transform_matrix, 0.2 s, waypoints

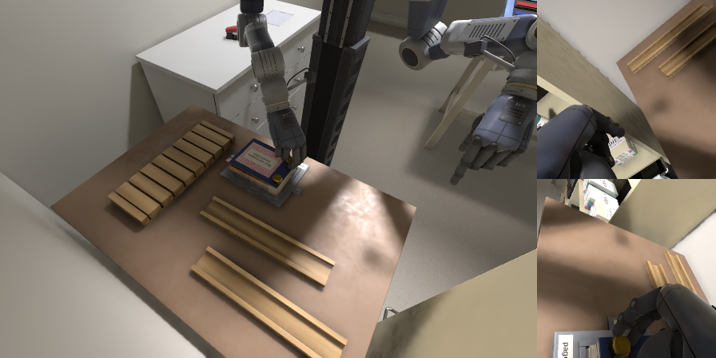R 349 144 69, 2 4 -100, 45 89 5, 14, tips 11 33 124, 26 61 125, 5 62 125, -10 42 56, -22 42 51. L 230 470 190, 0 0 -100, -99 -11 0, 63, tips 15 7 124, 15 -99 126, 6 -44 74, -10 -40 66, -21 -39 59. Base. Camera 742 383 571, -48 -38 -79, -64 77 1
right matrix: -0.894 0.448 0.021 0.349 0.449 0.893 0.042 0.144 0.000 0.047 -0.999 0.069; gripper: 0.014; thumb: 0.011 0.033 0.124; index: 0.026 0.061 0.125; middle: 0.005 0.062 0.125; ring: -0.010 0.042 0.056; little: -0.022 0.042 0.051
left matrix: 0.105 -0.994 -0.001 0.230 -0.994 -0.105 -0.005 0.470 0.005 0.001 -1.000 0.190; gripper: 0.063; thumb: 0.015 0.007 0.124; index: 0.015 -0.099 0.126; middle: 0.006 -0.044 0.074; ring: -0.010 -0.040 0.066; little: -0.021 -0.039 0.059
base: 0.000 0.000 0.000

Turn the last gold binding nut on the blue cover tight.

right matrix: -0.823 0.568 0.026 0.349 0.569 0.822 0.038 0.146 0.000 0.046 -0.999 0.069; gripper: 0.000; thumb: 0.023 0.066 0.109; index: 0.021 0.044 0.118; middle: 0.005 0.046 0.117; ring: -0.010 0.043 0.056
left matrix: 0.105 -0.994 0.001 0.230 -0.994 -0.105 -0.005 0.470 0.005 0.000 -1.000 0.190; thumb: 0.015 0.006 0.124; index: 0.015 -0.100 0.126; ring: -0.010 -0.040 0.065; little: -0.022 -0.039 0.059
